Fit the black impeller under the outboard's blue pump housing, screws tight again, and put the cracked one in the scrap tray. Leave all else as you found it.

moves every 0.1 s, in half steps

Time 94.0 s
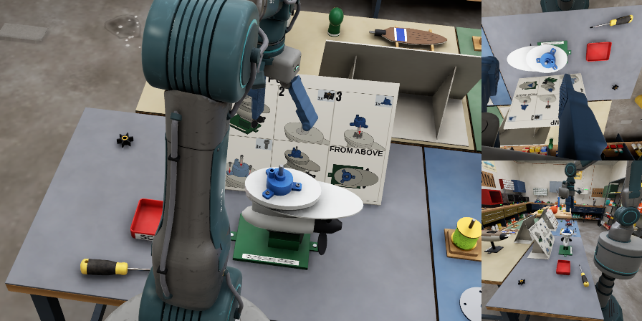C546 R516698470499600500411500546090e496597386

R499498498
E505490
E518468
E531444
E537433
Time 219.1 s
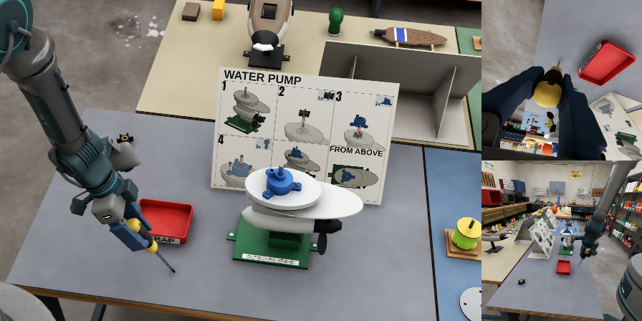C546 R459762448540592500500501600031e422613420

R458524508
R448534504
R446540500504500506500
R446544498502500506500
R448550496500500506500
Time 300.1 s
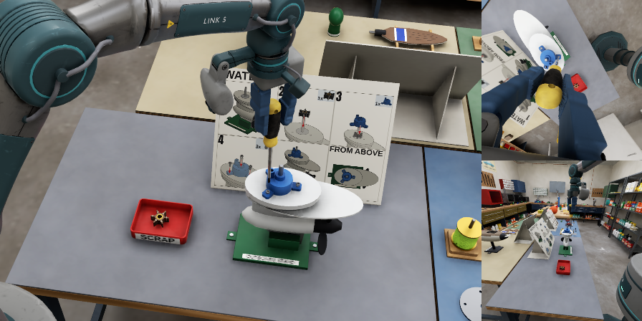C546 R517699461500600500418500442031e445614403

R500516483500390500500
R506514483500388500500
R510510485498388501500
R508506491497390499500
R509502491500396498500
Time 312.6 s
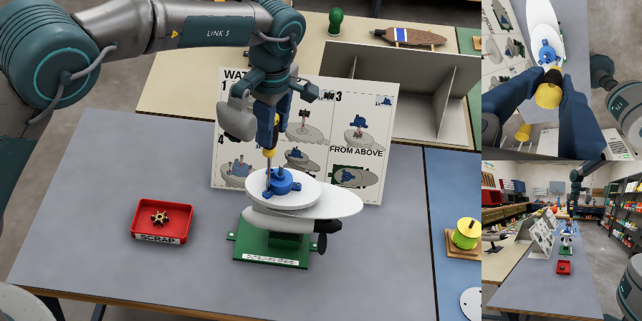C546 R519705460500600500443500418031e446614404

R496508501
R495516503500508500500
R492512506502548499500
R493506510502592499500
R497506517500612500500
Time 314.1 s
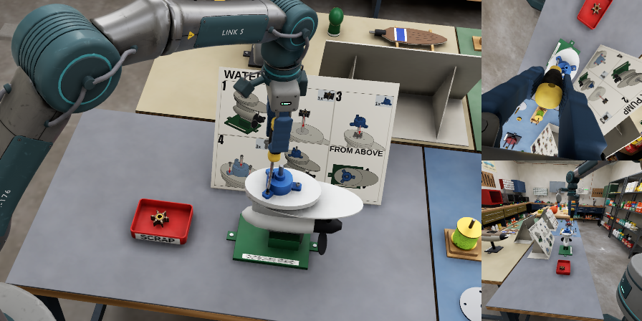C546 R524706465499600500499500600031e452620408

R510506488500616498500
R506506482502616498500
R501506482500616496500
R499508483499616498500
R496508483498616499500
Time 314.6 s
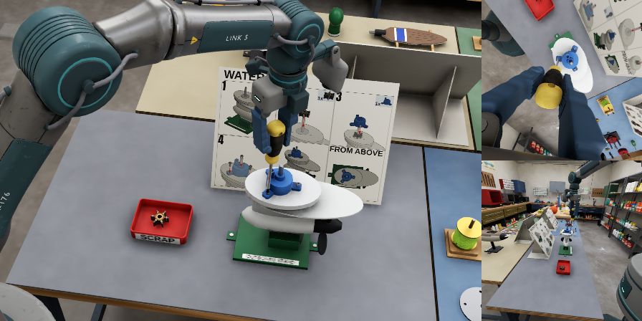C546 R526706461500600501588500547031e452619406

R492508485498616499500
R487506486499616498500
R485508485500616498500
R486506488500608500500
R490496496498568501500
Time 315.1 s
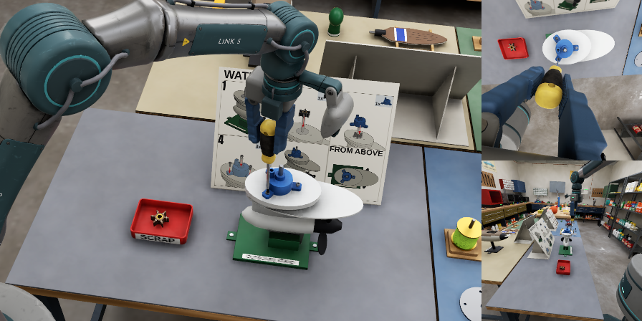C546 R524706458500600501584500445031e450616404

R497488499498516501500
R503486500500456500500
R507488505500410500500
R506494510500390500500
R505498513500386500500
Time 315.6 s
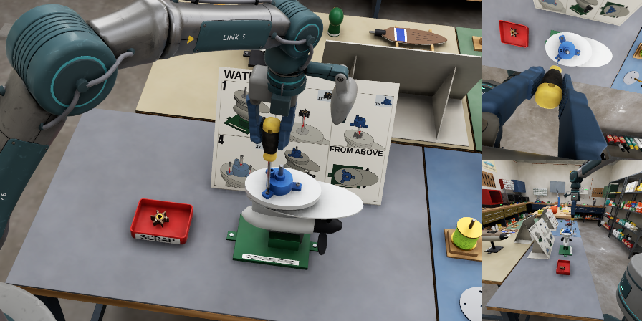C546 R525705459500600500599500489031e451618405

R502498516500386500500
R498496516500386500500
R495496515500386500500
R492496509502386501500
R489496509501386501500
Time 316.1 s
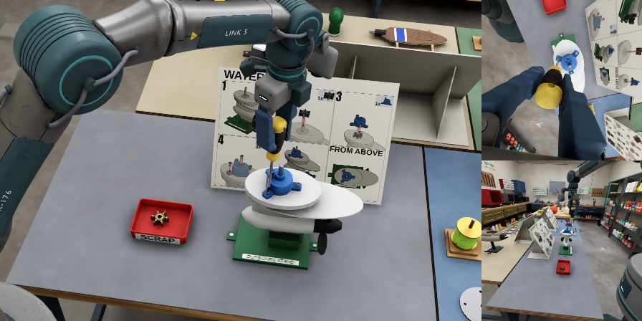C546 R525705464500600500556500583031e452619407

R484496508500386500500
R481496507500386500500
R481496505500386500500
R484496501500386502500
R484498500498386501500
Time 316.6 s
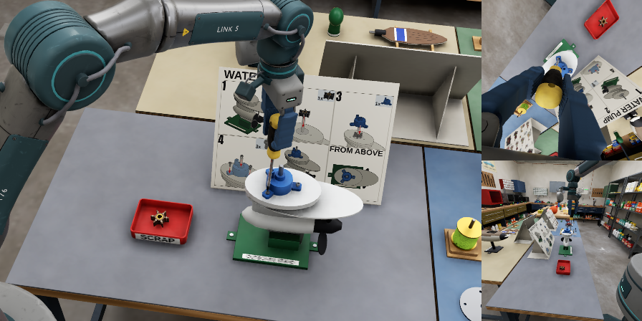C546 R522705465500600500453500588031e450618407

R485498494499386502500
R482496490500386500500
R485496486500386500500
R487496486498386501500
R491498486498386500500
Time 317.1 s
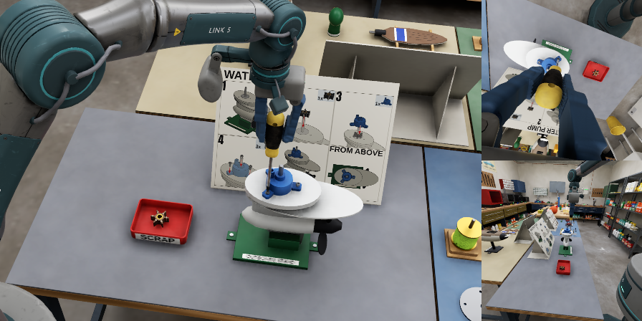C546 R518705463500600500400500499031e447616405

R494498486498384500500
R497496485498384500500
R502494483500394500500
R501496488500434500500
hold
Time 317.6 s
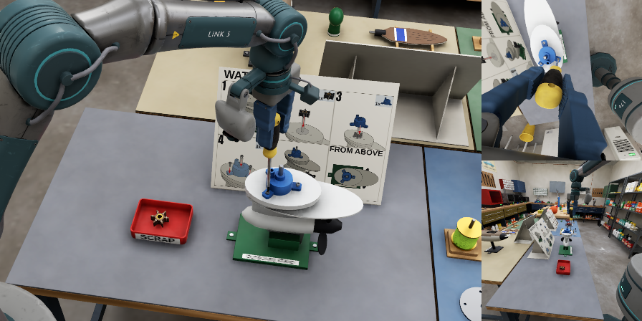C546 R519705459500600500442500419031e447615404

hold
hold
R496506501500498500500
R493514500502506499500
R492512506502548499500
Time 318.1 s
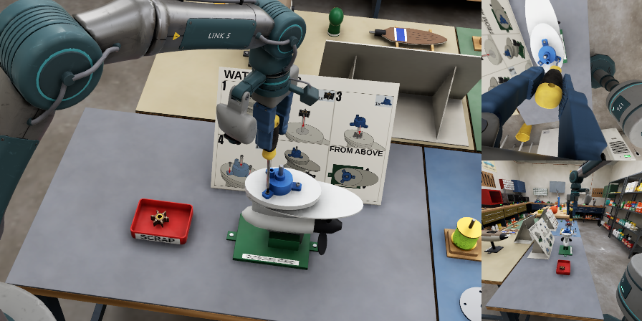C546 R518706460500600500441500419031e447615404

R494506512500592500500
R497506514501612501500
R501506516502616501500
R501506513503616499500
R504506513502616498500
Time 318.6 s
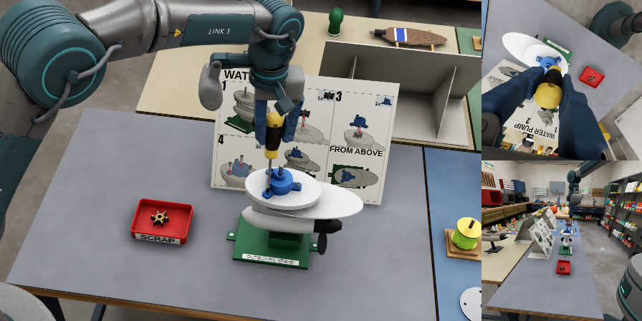C546 R518706464500600499400500504031e448616407

R508506508504616500500
R510506506504616499500
R513506504502616499500
R513506502502614499500
R514506495503616500500
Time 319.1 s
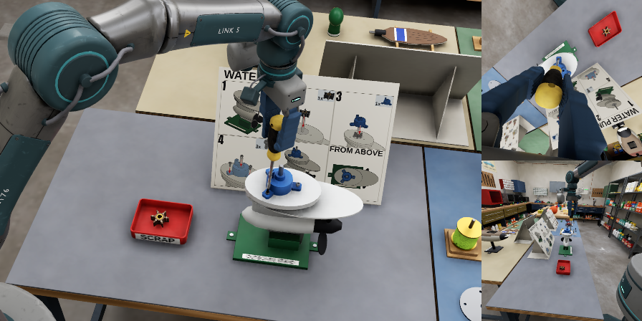C546 R522706466500600499457501590031e451619408

R511506490504616497500
R511506488502616498500
R508506488500616498500
R505506487500616498500
R501506484499616498500
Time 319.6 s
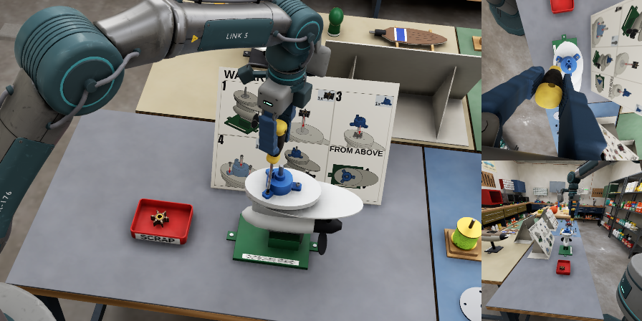C546 R525706463499600500560500580031e452620407

R498506484499616498500
R494506485498616499500
R492506485498616499500
R490506485500616500500
R487506485500616500500
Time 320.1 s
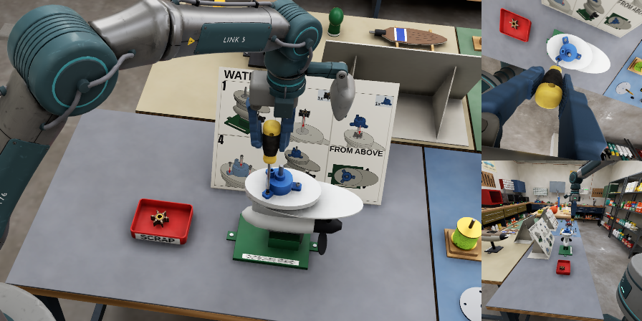C546 R525706459500600500599500483031e451618405

R484506489500608500500
R490496496498568501500
R496488501498516501500
R504486505498456501500
R505488506500410500500
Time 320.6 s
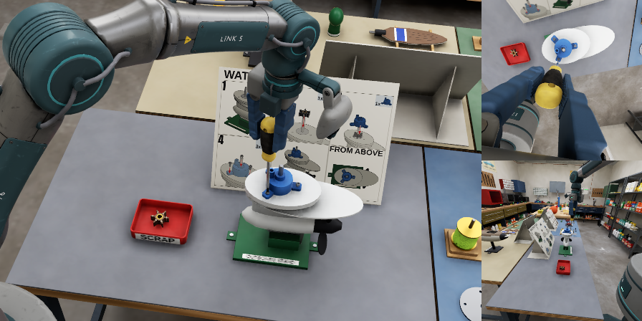C546 R524705459500600500586500449031e450617404

R505494509500390500500
R504496511502386499500
R501498512502386500500
R499498514500386500500
R496496513500386500500
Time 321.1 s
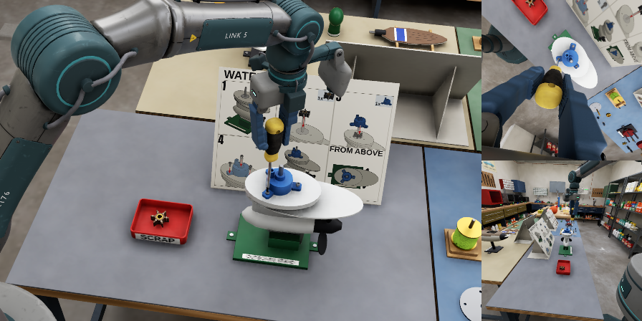C546 R526705462500600500586500551031e452619406

R492496514500386500500
R486496512500386500500
R484496508500386500500
R485496506501386502500
R486496502500386502500
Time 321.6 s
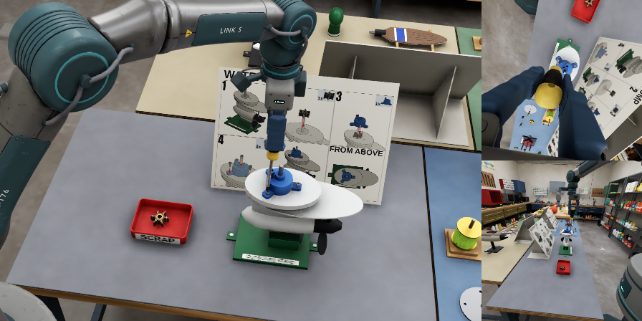C546 R523705465500600500494500600031e451619407

R486496501500386502500
R480496497500386500500
R478498495498386499500
R482496493497386500500
R487496490498386501500
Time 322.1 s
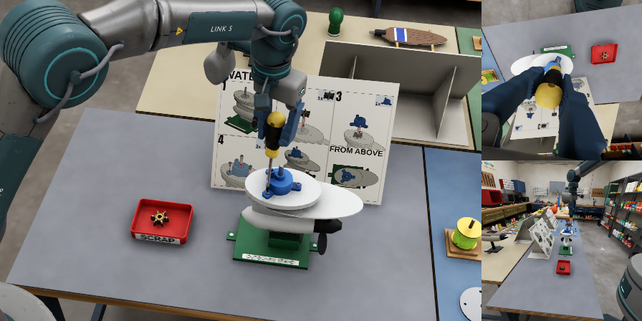C546 R519705465500600500409500541031e448617406

R492498486499386503500
R490496484500386500500
R494496484500386500500
R497496485498384500500
R500498487498392499500
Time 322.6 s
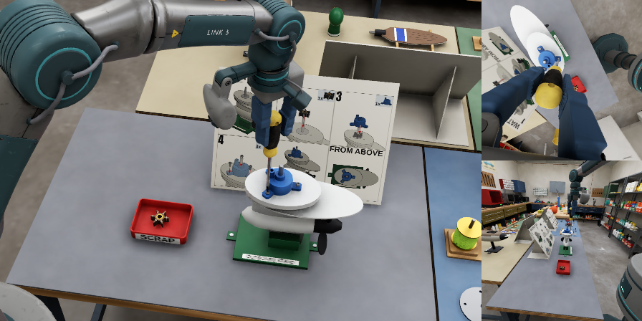C546 R518705461500600500421500438031e447615404

R499498492498434499500
R498496494500478500500
hold
hold
R498506501
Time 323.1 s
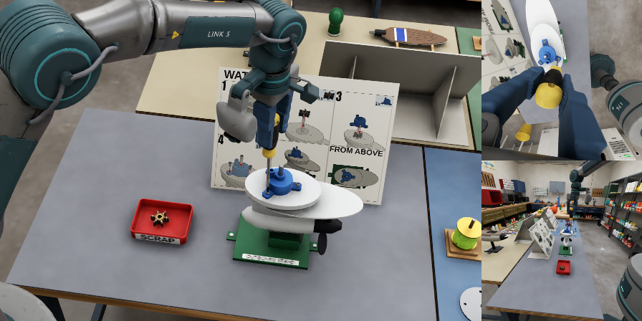C546 R519705460500600500443500418031e447614404

R498516501500506500500
R495512506500546500500
R493506510502592499500
R495506515501612499500
R497506518501616498500
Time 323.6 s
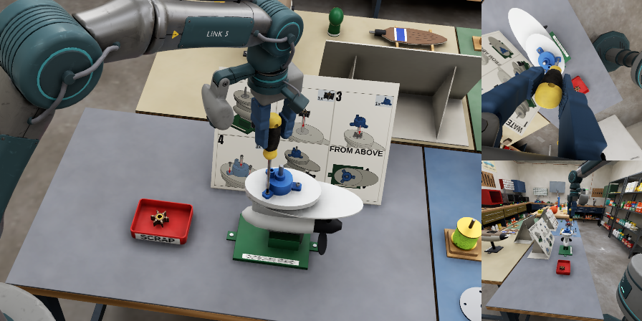C546 R518707462500600499408500461031e447616405

R503506514503616499500
R506506511504616499500
R510506508504616500500
R513506509502616499500
R513506504502616499500
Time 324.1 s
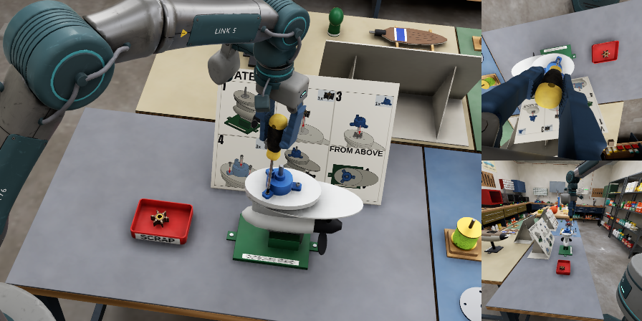C546 R521707465499600499423500564031e450619408

R512506498503614497500
R511506496502614497500
R510506494502616496500
R510506492500616498500
R508506486502616498500
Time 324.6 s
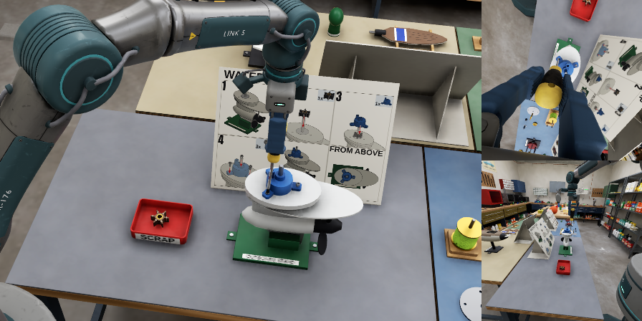C546 R524707465499600499521501598031e452620408

R505506485502616498500
R501506484501616497500
R499506486499616498500
R496506486498616499500
R490506485499616497500
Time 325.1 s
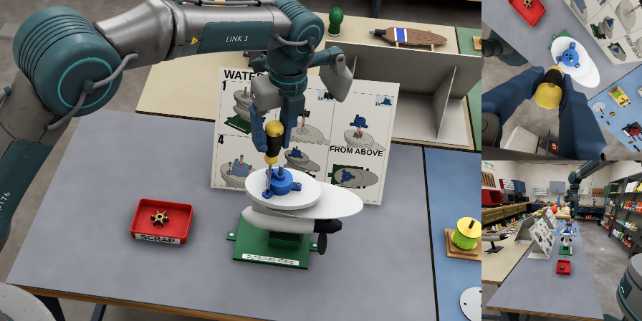C546 R526707461499600500596501527031e452619406

R488506484501616498500
R489506487500616500500
R486504490500610500500
R489496494500568500500
R494488499500516500500
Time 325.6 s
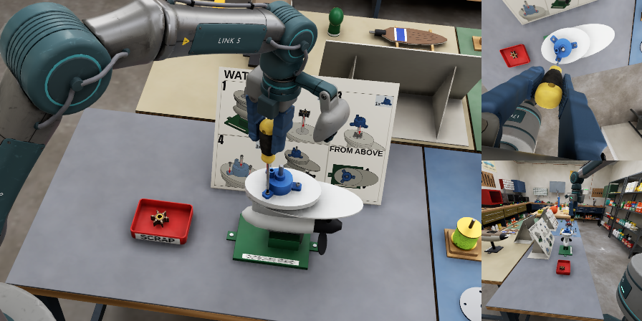C546 R523707458500600500578500438031e450616404

R504486505498456501500
R508490507498410501500
R505494509500390500500
R503496509502386499500
R501496512502386500500
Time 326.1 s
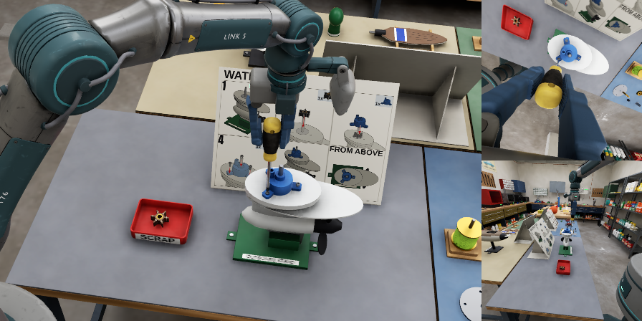C546 R525705460500600500599500510031e451618405

R499498514500386500500
R495498515500386500500
R492496514500386500500
R488496510500386500500
R484496509500386500500
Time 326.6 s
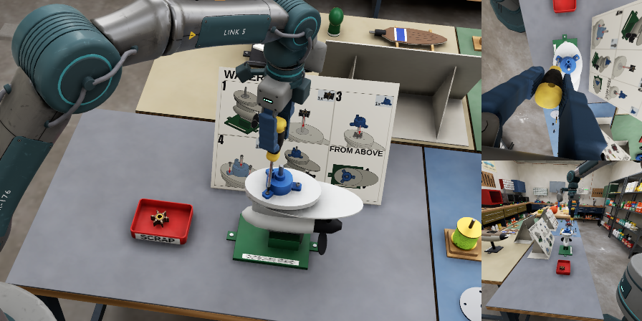C546 R524705464500600500537500593031e451619407

R485496506501386502500
R486496502500386502500
R486496499500386502500
R482496497500386500500
R480498496498386499500
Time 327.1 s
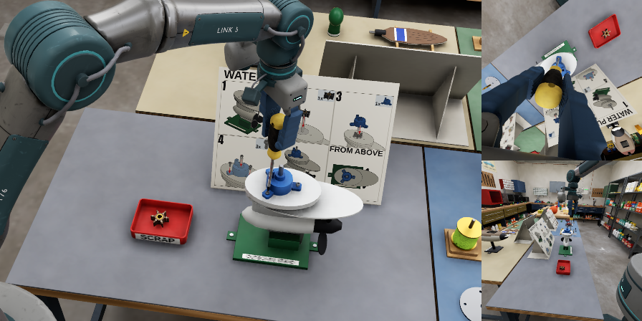C546 R521705465500600501435499576031e449618407

R482496493497386500500
R487496490498386501500
R488496488498384501500
R490496484500384500500
R494496482500386500500
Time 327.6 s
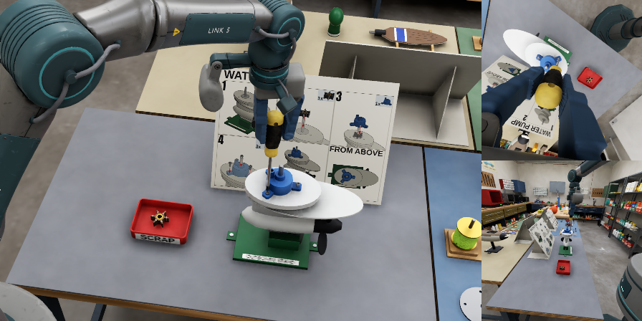C546 R518705462500600500403500477031e447615405

R497496485498386500500
R502498487497394501500
R499498494497434500500
R499496496500478500500
R498496497502496499500
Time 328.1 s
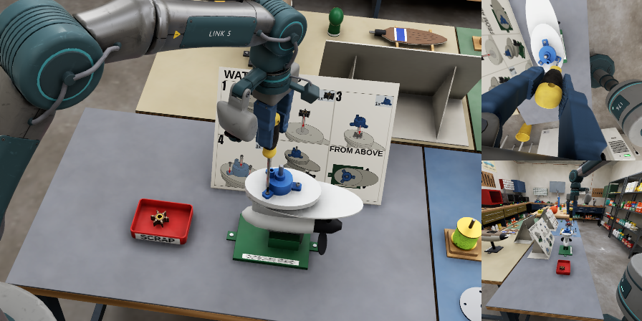C546 R519705460500600499443499418031e447615404

hold
hold
R496508501
R494518502500506500500
R495514506500546500500
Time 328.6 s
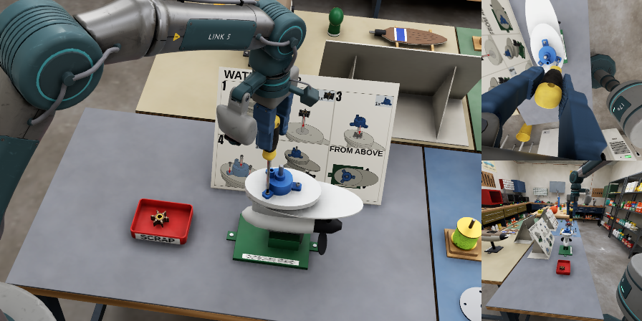C546 R519707460500600500442500419031e447615404

R494508512500588500500
R495508515500606500500
R499508514502610501500
R502508514502610501500
R506508511502610500500
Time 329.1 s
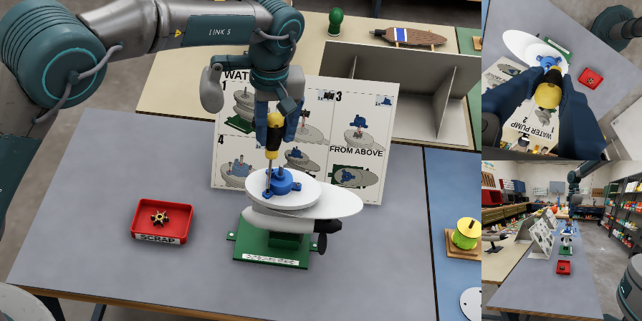C546 R519707464500600499400500499031e448617407

R504508508504612498500
R509508504504614499500
R510508502504614498500
R511508502503606501500
R506508500503568500500
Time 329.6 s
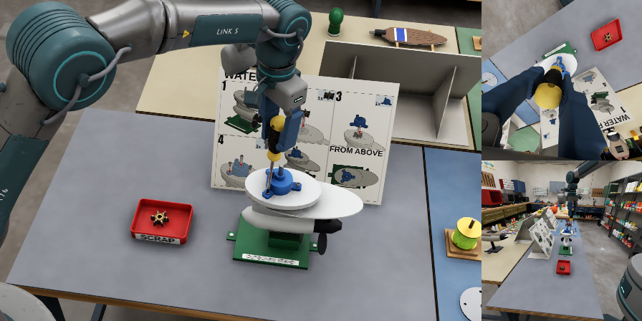C546 R522707465500600499445501584031e451619408

hold
R496508498
hold
hold
R497510501500502500500
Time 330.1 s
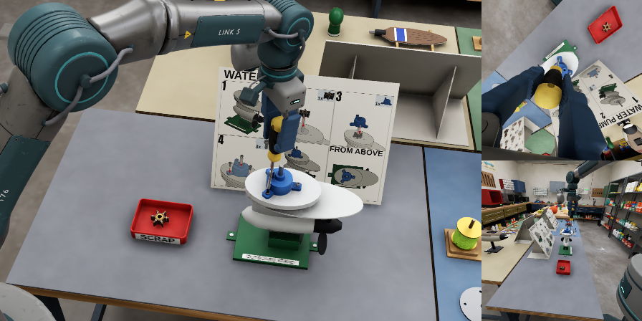C546 R522707465500600500453500588031e451619408

R497508501500498500500
R498496499502498501500
R496486495503490499500
R491480491503452499500
R487478486500410500500
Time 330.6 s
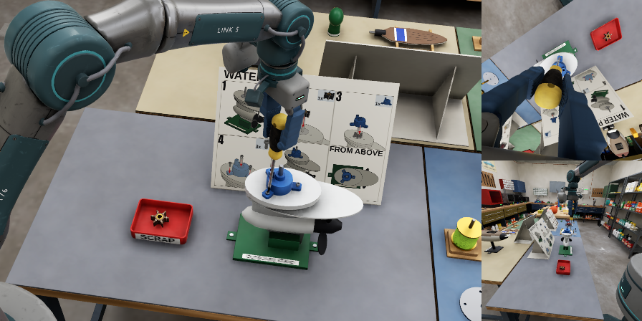C546 R522705464500600500431500573031e450618407

R496486479499392502500
R509490477498388501500
R520492478498388501500
R526492482498388501500
R531494490498388500500
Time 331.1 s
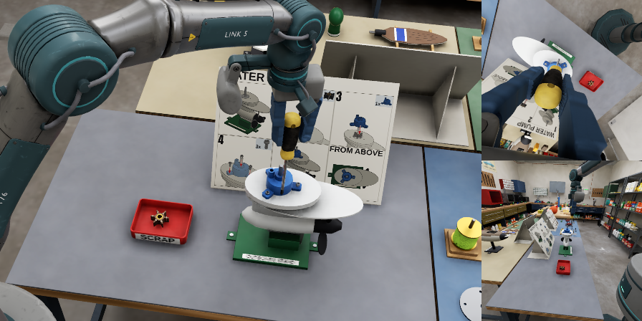C546 R527703459499600500403499475031e451618405

R537496497500388500500
R534496506500388500500
R526498514498388499500
R520500517500386497500
R515500516500386500500
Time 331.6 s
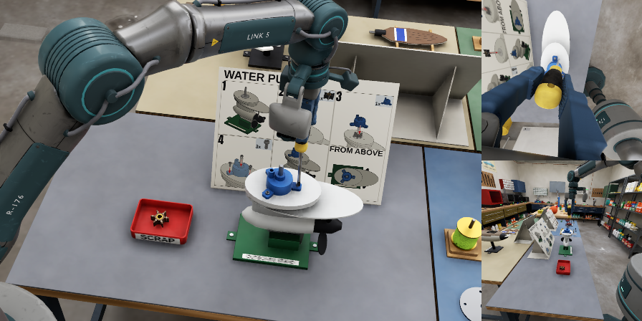C546 R535703463500600500476499403031e458624408

R511502511500388500500
R505506507500396500500
R502502504500434500500
R497498497502478499500
R495496496
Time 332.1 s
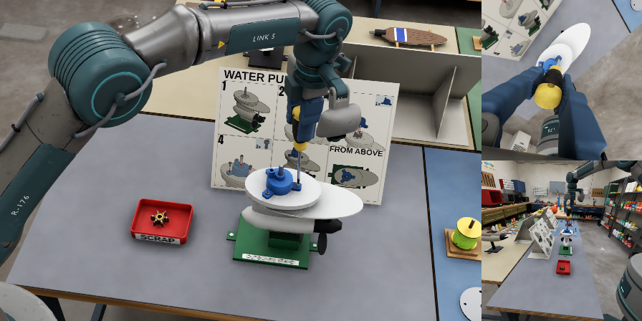C546 R537704464500600500536500407031e460627410

R494494498501500498500
hold
R497502501
R496510499
R496518500500508500500
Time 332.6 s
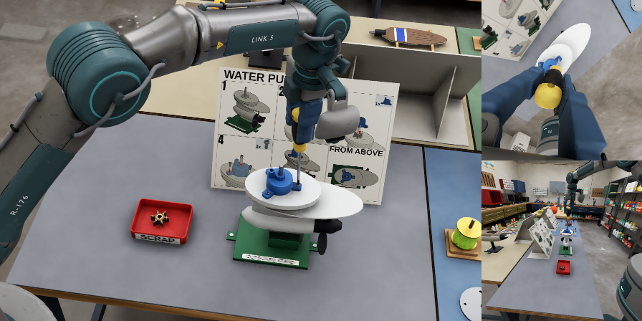C546 R537706464500600500535500406031e460627410

R490512503500548500500
R487512506500592500500
R486512507502614500500
R490512510502618502500
R493512514500618502500
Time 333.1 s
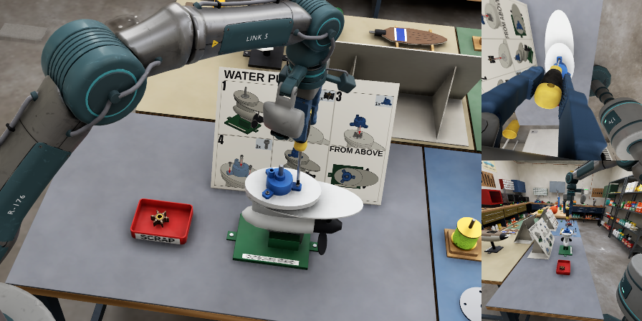C546 R534706466500600500448500414031e459626410

R493510514500618500500
R494510512502618499500
R500510510503618500500
R505510512502618501500
R506510510502618500500
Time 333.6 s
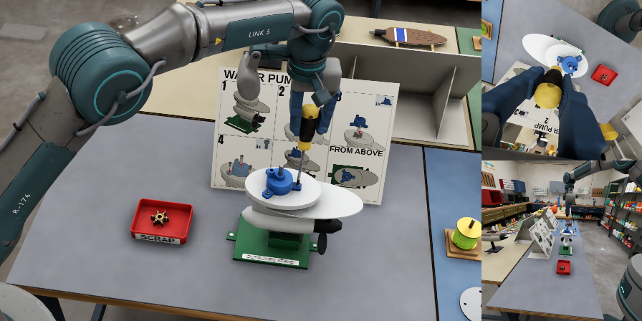C546 R535706470500600499400500509031e460629413

R508510508502618500500
R509510504502618500500
R512510501502620499500
R512510499502620499500
R511510496501618498500
